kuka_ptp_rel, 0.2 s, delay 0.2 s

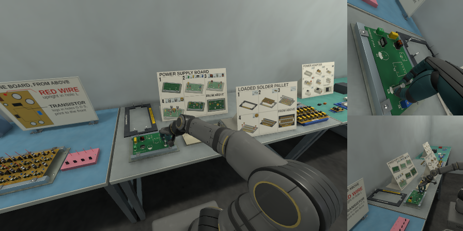R joints -57 -17 -51 123 10 32 -36, 438 69 51, 5 2 -100, 84 54 5, 3, tips 13 28 104, 14 49 105, 6 37 54. Torso joints 340. Base. Camera 24 136 528, 78 -21 -59, -26 -97 0

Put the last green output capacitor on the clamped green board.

PTP_REL {A1 -0.06, A2 0.05, A3 -0.04, A4 0.05, A5 0.06, A6 -0.09, A7 -0.04}
GRIP(0.1)
